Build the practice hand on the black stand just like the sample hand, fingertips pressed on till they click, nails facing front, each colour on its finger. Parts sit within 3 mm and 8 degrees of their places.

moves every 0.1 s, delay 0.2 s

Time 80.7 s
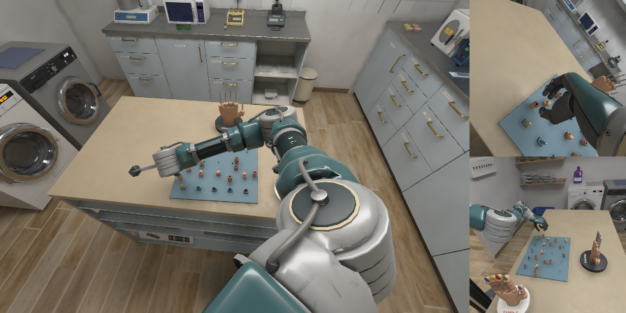C553 R440654350499600504466496594026t515526624i524567625m507567625r490541566l479539560e530588340

R501507499500499500500
R500504499
R500502499
hold
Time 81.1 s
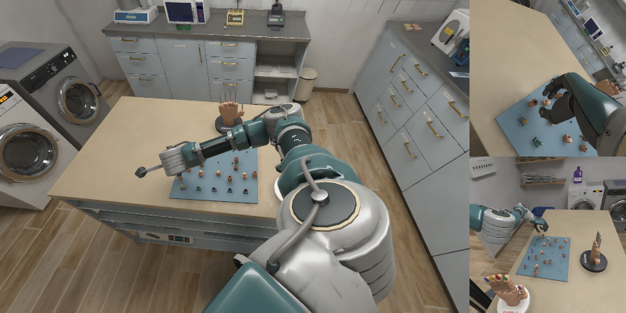C553 R441656351498600503460496592026t515526624i524567625m507567625r490541566l479539560e532587340

hold
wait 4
R497498499500499500500
R495499500
R494504501
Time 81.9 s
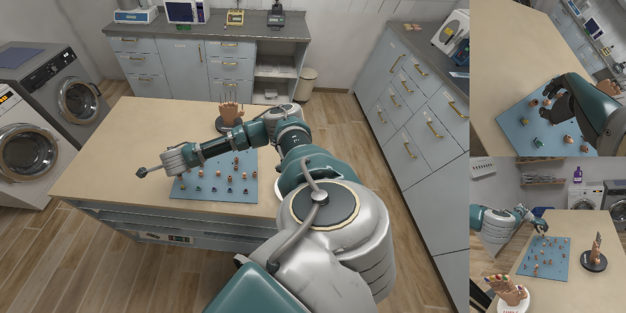C553 R441657351499600503460496592026t515526624i524567625m507567625r490541566l479539560e532587340

R495510500500499500500
R497511499
R499508498
hold
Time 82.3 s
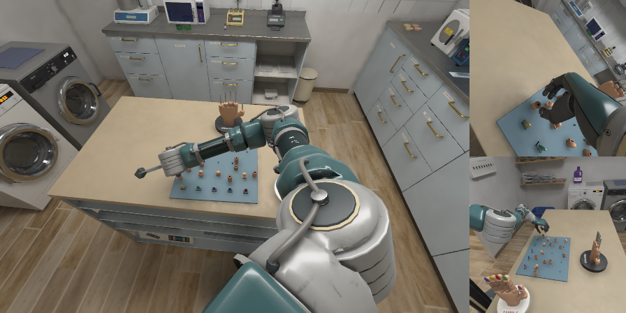C553 R439660352499600503459497591026t515526624i524567625m507567625r490541566l479539560e530588340

hold
R500500499
hold
hold
hold
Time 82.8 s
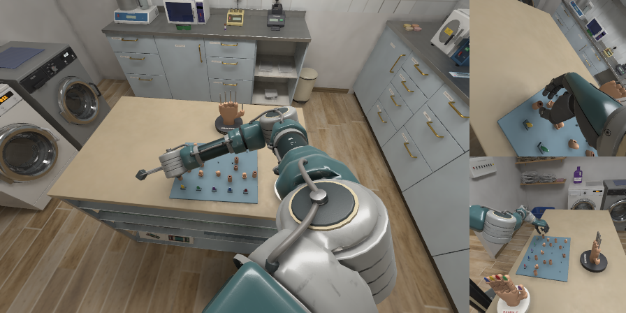C553 R439661352498600503459497591026t515526624i524567625m507567625r490541566l479539560e530589339

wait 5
R500503499
R501507499
R501513498501501500500
R501516498
R500515498
